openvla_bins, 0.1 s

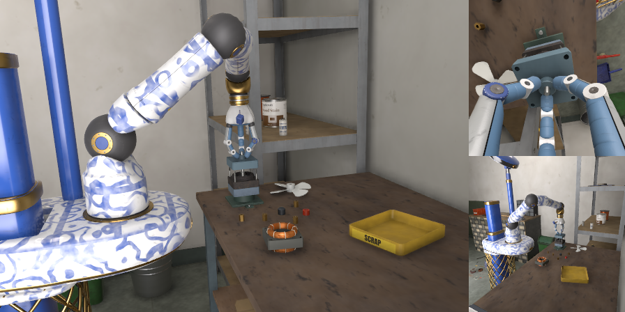R 23 -9 1274, 6 98 20, -86 -6 51, 19, tips 0 -18 146, 15 8 146, -14 8 146. Base. Camera 420, -5 -98 -21

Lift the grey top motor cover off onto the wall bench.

128 119 127 128 128 128 6 128 129 128 126 127 127 129 127 127 128 128 128
